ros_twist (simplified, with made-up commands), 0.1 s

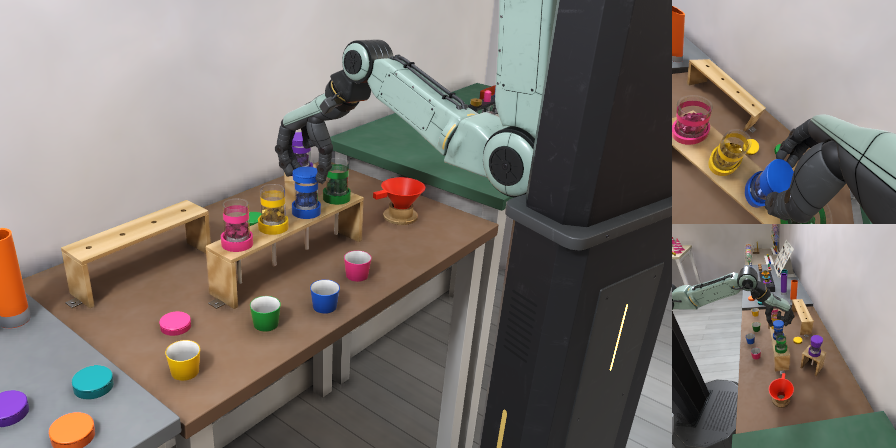R 468 103 197, 0 0 -100, 94 34 0, 49, tips 19 19 148, 32 86 150, 8 87 149, -13 51 68. Camera -603 738 733, 74 -49 -47, -54 -84 2

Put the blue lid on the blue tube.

twist: {linear: {x: 0.012, y: 0.002, z: 0.060}, angular: {x: 0.00, y: 0.00, z: 0.00}}
gripper: {position: 0.053}
thumb: {thumb_x: 0.000, thumb_y: -0.012, thumb_z: -0.002}
index: {index_x: 0.000, index_y: 0.022, index_z: 0.000}
middle: {middle_x: 0.000, middle_y: 0.024, middle_z: 0.003}
ring: {ring_x: 0.000, ring_y: 0.000, ring_z: 0.000}
